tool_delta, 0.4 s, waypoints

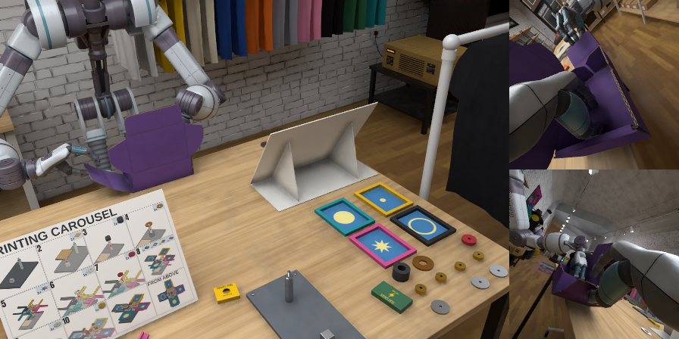R -595 808 1383, 76 60 25, 58 -80 14, 32, tips 21 31 154, 30 83 155, 6 84 155. L -348 882 1481, 9 99 -14, 79 2 61, 36, tips 21 -29 154, 30 -85 154, 6 -87 155. Base. Camera 907, -2 52 85, 100 4 0

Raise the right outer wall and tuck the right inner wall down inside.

R464555515516509491497t500503500m500500500 L503502518497500501509t500502500i502486502 B500500500
